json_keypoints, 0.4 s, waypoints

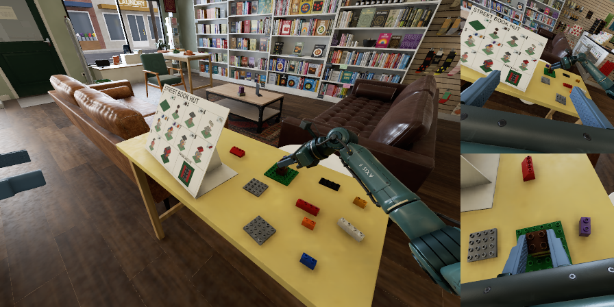R 671 -178 58, 46 56 -69, 77 -63 0, 30. L 325 306 288, 78 -60 -18, -59 -80 13, 110. Base. Camera 118 2 453, 84 2 -55, 3 -100 0
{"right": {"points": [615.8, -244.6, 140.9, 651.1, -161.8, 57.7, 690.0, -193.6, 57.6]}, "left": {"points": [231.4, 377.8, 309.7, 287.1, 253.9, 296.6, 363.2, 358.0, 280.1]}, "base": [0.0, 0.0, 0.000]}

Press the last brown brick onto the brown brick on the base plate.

{"right": {"points": [615.3, -245.3, 133.2, 662.1, -172.0, 49.9, 677.7, -184.8, 49.9]}, "left": {"points": [231.5, 377.8, 309.7, 287.2, 253.8, 296.6, 363.2, 358.0, 280.1]}}
